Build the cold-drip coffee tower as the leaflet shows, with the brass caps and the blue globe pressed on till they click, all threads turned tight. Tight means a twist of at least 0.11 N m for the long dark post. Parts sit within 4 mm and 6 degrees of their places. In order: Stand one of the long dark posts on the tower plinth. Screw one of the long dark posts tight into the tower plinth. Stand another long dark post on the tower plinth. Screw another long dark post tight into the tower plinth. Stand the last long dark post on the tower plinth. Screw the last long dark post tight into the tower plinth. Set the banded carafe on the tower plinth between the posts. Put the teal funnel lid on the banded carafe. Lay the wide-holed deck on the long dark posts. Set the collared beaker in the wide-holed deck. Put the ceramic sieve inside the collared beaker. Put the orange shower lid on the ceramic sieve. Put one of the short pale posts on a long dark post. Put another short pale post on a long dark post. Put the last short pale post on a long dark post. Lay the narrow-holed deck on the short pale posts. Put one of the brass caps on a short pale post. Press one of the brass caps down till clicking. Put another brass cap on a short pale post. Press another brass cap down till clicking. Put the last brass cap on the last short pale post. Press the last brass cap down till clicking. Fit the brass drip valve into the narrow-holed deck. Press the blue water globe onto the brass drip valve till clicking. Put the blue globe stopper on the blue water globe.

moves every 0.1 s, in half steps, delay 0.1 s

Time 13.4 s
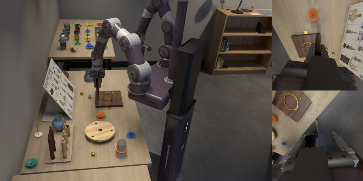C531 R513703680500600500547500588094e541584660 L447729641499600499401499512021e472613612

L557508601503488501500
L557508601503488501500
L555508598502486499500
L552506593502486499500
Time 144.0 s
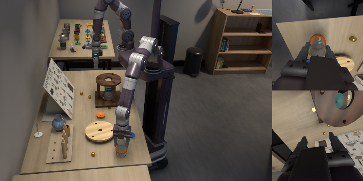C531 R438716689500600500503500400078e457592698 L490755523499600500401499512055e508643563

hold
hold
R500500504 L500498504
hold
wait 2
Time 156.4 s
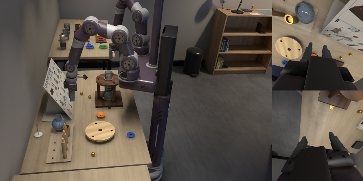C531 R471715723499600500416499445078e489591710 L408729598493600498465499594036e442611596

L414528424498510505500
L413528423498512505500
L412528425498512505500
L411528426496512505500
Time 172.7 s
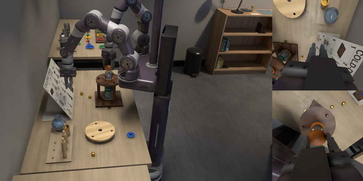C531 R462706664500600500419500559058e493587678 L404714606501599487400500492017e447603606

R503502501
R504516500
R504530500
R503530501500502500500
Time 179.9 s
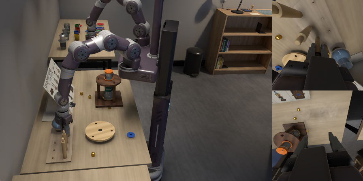C531 R427697716500600500478500598074e467585704 L408750543499600500420499560021e433629557

hold
hold
L502474503
L504446507
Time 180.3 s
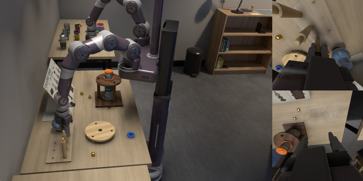C531 R427698716501600500478500598074e467585704 L407750543499600500420499560021e433629557

L514420524
L525410548
L534418573
L542432591
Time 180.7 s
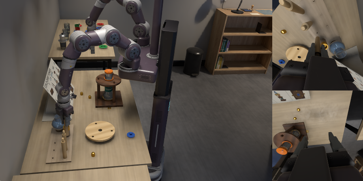C531 R427698716501600500478500598074e467585704 L410735548498600500420499560021e436614562

L546440598
L546444598
L548446599
L548446599
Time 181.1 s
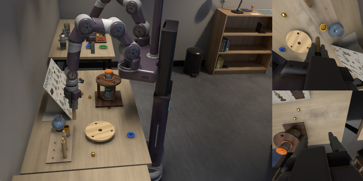C531 R427698716501600500478500598074e467585704 L417723565498600499420499560021e440598576

R503498501 L547448600
L546448598
L547450600
L547450600
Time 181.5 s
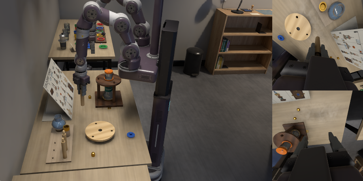C531 R427698716501600500478500598074e467585704 L428711589498600499420499560021e448586591

L547452600
L548452602
L548456602501500497500
L548456602
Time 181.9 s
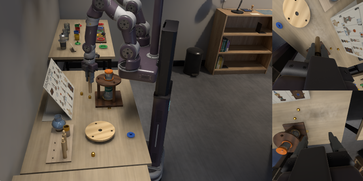C531 R427698716501600500478500598074e467585704 L437700611498600499420499560021e460577606

L548460602
L548462602
L547464604
L547468604
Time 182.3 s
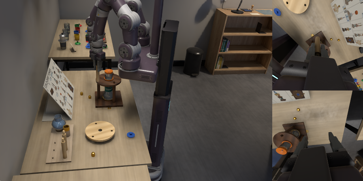C531 R427698716501600500478500598074e467585704 L446693631499600499420500560021e473572616

L548470606
L548472606502500499500
L549476608
L549484608
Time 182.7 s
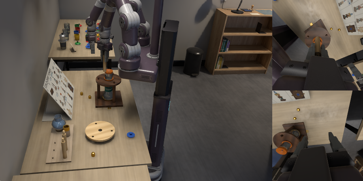C531 R427698716501600500478500598074e467585704 L457685657499600499420500560021e480571624

L545510596
L540536583
L528550553
L513548523
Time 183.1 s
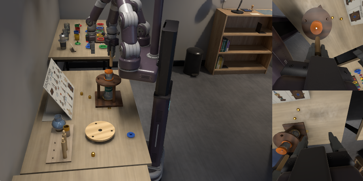C531 R427698716501600500478500598074e467585704 L467687678499600499420500560021e482577637

L505528504
hold
L503500496
hold
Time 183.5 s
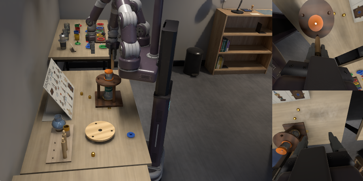C531 R427698716501600500478500598074e467585704 L468694682500600500420500560021e482581642

hold
hold
L500498496
hold
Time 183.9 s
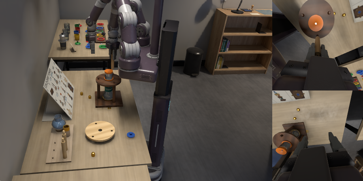C531 R427698717501600500478500598074e467585704 L468694682500600500420500560021e482581642

hold
hold
hold
L505518502
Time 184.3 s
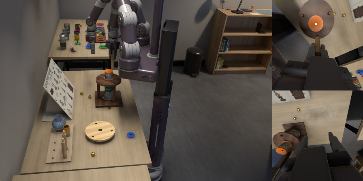C531 R427698716501600500478500598074e467585704 L468694681500600500420500560021e481581642

L506536503
L504536503
L503526501
L502520499
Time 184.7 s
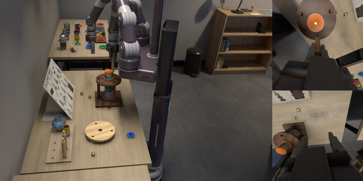C531 R427698717501600500478500598074e467585704 L469701682500600500420500560021e481585646

L503518496
L501516497
L501516497
L501514497
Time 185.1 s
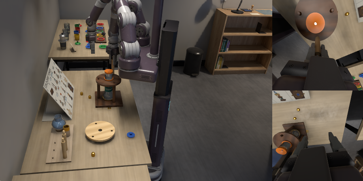C531 R427698716501600500478500598074e467585704 L469705682500600500420500560021e480588648

L501512497
hold
L503502496
hold
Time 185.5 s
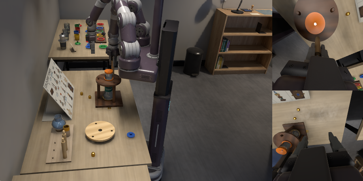C531 R427698716500600500478500598074e467585704 L469707682500600500420500560021e479589650

hold
L501502497500500500515
hold
hold
L503498498
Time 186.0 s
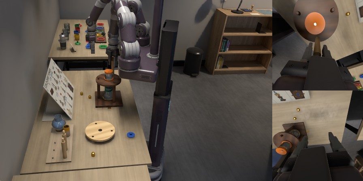C531 R427698717501600500478500598074e467585704 L469708682500600500420500560036e479589650

L503486498
L503464496
L501440497
L501422497
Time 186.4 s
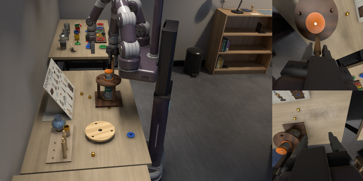C531 R427698717501600500478500598074e467585704 L469704682500600500420500560036e480587648

L495424480
L484444451
L472474422
L465504400
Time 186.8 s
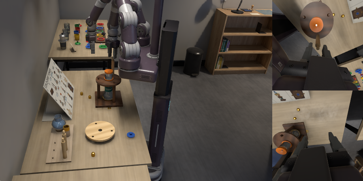C531 R427698717501600500478500598074e467585704 L468691680500600501420499560036e482577637

L463522392
L462528391
L461530389498500501506
L461530389
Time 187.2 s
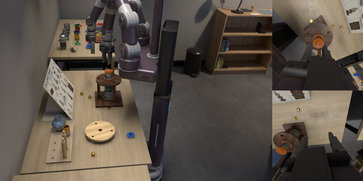C531 R427698716501600500478500598074e467585704 L459693656500600501420499560036e477574627

L462528391
L464528390498500501500
L464530390
L462530391
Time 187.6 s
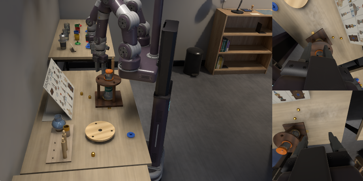C531 R427698716500600500478500598074e467585704 L450699632500600501420499560042e468576618

L462528391498500501500
L460528392
L459530390
L461530389
